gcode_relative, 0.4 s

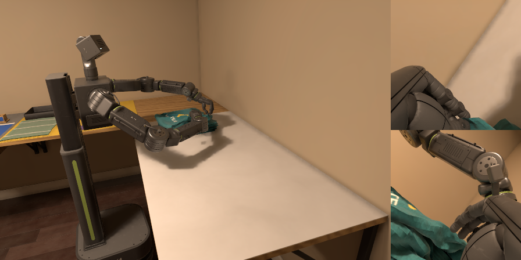R 561 -91 105, 14 75 -65, 13 63 76, 44, tips 13 11 104, 18 68 106, 4 68 105, -10 68 102, -23 69 92. L 689 -73 118, 17 -11 -98, -82 54 -21, 0, tips 12 -30 103, 18 -39 104, 3 -37 105, -10 -38 103, -23 -40 92. Base. Camera 48 -1414 601, 35 86 -37, 92 -39 -5

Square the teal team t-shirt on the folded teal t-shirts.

T1 G91 G1 X6.4 Y17.9 Z-0.2 A0.0 B0.0 C0.0 S43.7
